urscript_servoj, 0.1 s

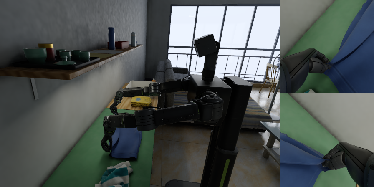R joints 68 15 -48 21 49 -60 1, 698 -270 846, -26 1 -97, 97 0 -26, 0, tips 12 33 105, 19 43 106, 4 42 106, -10 38 103, -23 40 92. L joints 85 23 -113 65 88 -57 45, 593 143 834, -44 0 -90, -90 0 44, 0, tips 13 -45 102, 18 -55 106, 4 -55 104, -11 -49 102, -23 -51 92. Torso joints 736. Base. Camera 306 910 1500, 14 -93 -35, -99 -15 2
servoj([1.1913, 0.2590, -0.8378, 0.3721, 0.8623, -1.0469, 0.0249]) # right
rq_move(255) # right
set_thumb([0.012, 0.033, 0.105]) # right
set_index([0.019, 0.043, 0.106]) # right
set_middle([0.004, 0.042, 0.106]) # right
set_ring([-0.010, 0.038, 0.103]) # right
set_little([-0.023, 0.040, 0.092]) # right
servoj([1.4780, 0.4093, -1.9763, 1.1320, 1.5376, -0.9929, 0.7844]) # left
rq_move(255) # left
set_thumb([0.013, -0.045, 0.102]) # left
set_index([0.018, -0.055, 0.106]) # left
set_middle([0.004, -0.055, 0.104]) # left
set_ring([-0.011, -0.049, 0.102]) # left
set_little([-0.023, -0.051, 0.092]) # left
set_torso([0.736])
set_base([0.000, 0.000, 0.0000])

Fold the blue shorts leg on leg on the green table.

servoj([1.2149, 0.2267, -0.8380, 0.2921, 0.8627, -1.0228, -0.0069]) # right
rq_move(254) # right
set_thumb([0.021, 0.077, 0.073]) # right
set_index([0.014, 0.016, 0.090]) # right
set_middle([0.005, 0.027, 0.096]) # right
set_ring([-0.010, 0.038, 0.102]) # right
servoj([1.4742, 0.4058, -1.9761, 1.1262, 1.5375, -0.9924, 0.7824]) # left
set_thumb([0.019, -0.078, 0.076]) # left
set_index([0.016, -0.027, 0.094]) # left
set_middle([0.004, -0.046, 0.100]) # left
set_base([0.000, 0.000, -0.0001])
